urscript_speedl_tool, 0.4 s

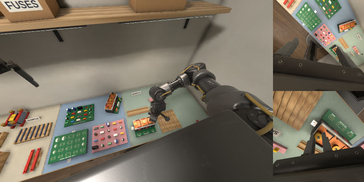R 129 695 267, 0 100 0, -41 0 -91, 20. L -400 237 173, 0 100 0, 64 0 77, 110. Base. Head -20 52. Camera 795, 0 79 62, 100 0 0

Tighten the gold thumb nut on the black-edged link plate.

speedl(in_tool([0.002, -0.001, 0.000, 0.00, 0.00, 1.09]), a=5) # right
rq_move(255) # right
speedl(in_tool([0.000, 0.000, 0.000, 0.00, 0.00, 0.00]), a=5) # left
rq_move(0) # left
set_base([0.000, 0.000, 0.000])
set_head([0.00, 0.00])
